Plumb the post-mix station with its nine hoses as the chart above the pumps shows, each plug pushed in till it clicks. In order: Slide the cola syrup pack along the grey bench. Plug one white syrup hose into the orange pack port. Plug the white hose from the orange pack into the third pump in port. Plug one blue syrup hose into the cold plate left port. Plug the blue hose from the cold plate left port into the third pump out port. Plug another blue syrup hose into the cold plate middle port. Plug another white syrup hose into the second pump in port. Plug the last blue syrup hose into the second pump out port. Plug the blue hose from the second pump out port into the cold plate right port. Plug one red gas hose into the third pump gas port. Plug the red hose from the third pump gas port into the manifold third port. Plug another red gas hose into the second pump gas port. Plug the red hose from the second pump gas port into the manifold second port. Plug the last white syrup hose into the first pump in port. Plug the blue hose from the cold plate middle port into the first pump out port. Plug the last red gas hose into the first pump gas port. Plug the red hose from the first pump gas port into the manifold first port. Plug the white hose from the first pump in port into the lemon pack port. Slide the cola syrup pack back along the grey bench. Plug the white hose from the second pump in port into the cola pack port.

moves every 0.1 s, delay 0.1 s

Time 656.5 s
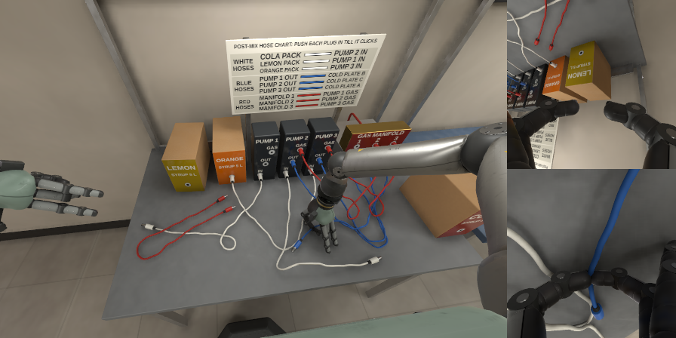C548 R556682336490598485563495423000t500491628i523586642m500506629r477585642e607561312 L390602325531574559411500546025t500522629i523397629m500479630r477398629e356560210

Rt500509494i500502499m500485490r500495502
hold
Rt500510494i500499500
R501500500i500501499r500497501
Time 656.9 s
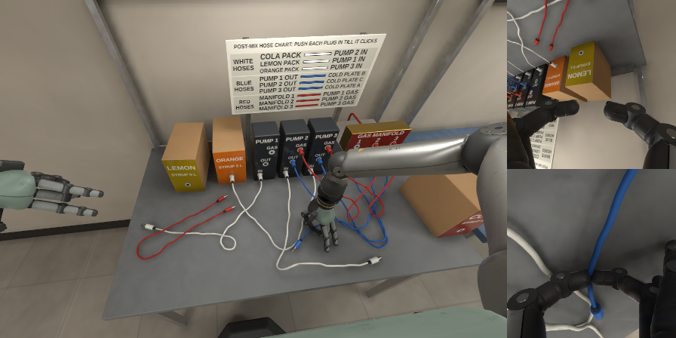C548 R556682336490598485563495423000t500491629i523587641m500506630r477580644e607561312 L390602325531574559411500546025t500522629i523397629m500479630r477398629e356560210

hold
Ri500505497
R500500499
hold
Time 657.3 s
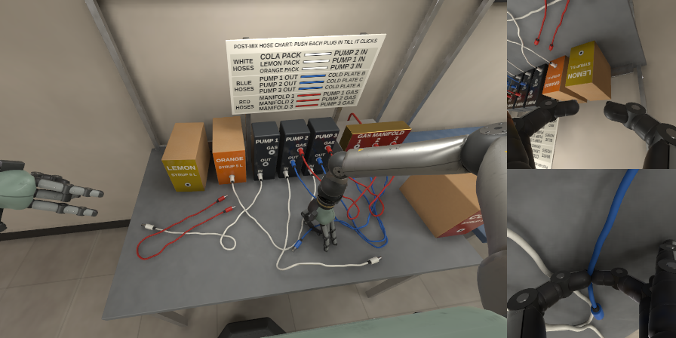C548 R556682336490598485563495423000t500491629i523584643m500506630r477577645e607561312 L390602325531574559411500546025t500522629i523397629m500479630r477398629e356560210

R504499497499500500500
R509498492498500498500
R515498487496500496500
R520501483494500495500
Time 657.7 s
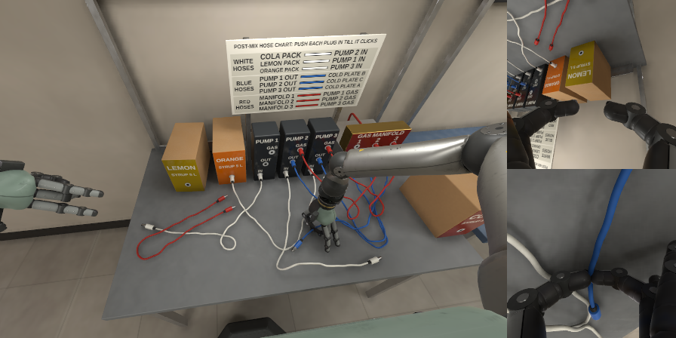C548 R557682334491598483563493423000t500491629i523588641m500506630r477577645e608561312 L390602325531574559411500546025t500522629i523397629m500479630r477398629e356560210

R520504483494500496500e504508496
R517505485495500497500e505511495
R511504490497500497500e501507498
hold
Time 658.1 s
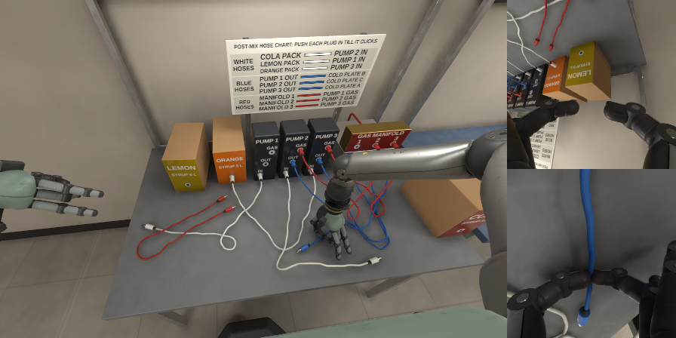C548 R565683328497597476562483424000t500491629i523588640m500506630r477577645e610563310 L390602325531574559411500546025t500522629i523397629m500479630r477398629e356560210

R501500499
hold
hold
Rt500508495i500502499m500486491r500503499
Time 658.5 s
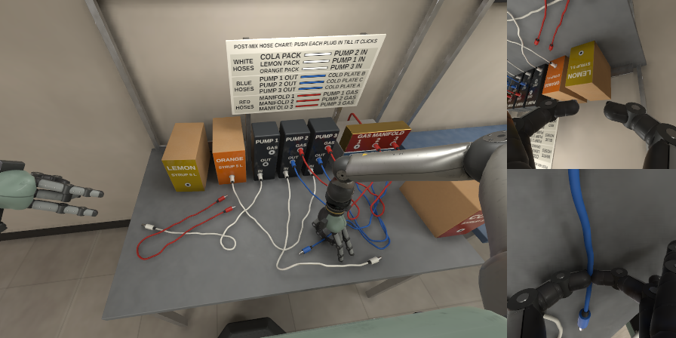C548 R566684327499597475562481424000t500491629i523588640m500506630r477577645e610564310 L390602325531574559411500546025t500522629i523397629m500479630r477398629e357560210

Rt500501497i500504497m500496495r500512494
Rt500494500i500511491m500507499r500516491
Rt500491500m500511500r500517489
Rt500491501i500510492m500510500r500514490
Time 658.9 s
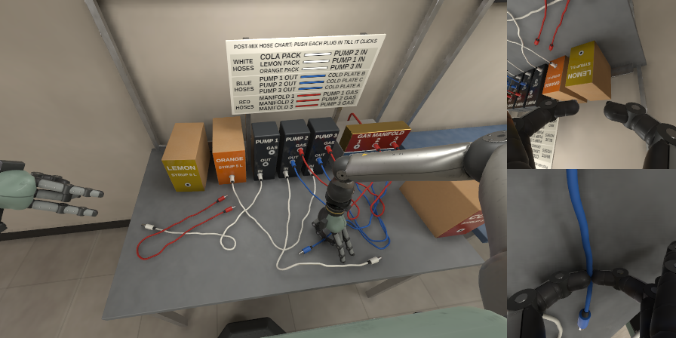C548 R566684327499597475562481424003t500489628i523590639m500509630r477587641e609564310 L390602325531574559411500546025t500522629i523397629m500479630r477398629e356560210

Rt500492501r500511492
Rt500497500m500502500
Ri500504497
Rt500501500i500503498
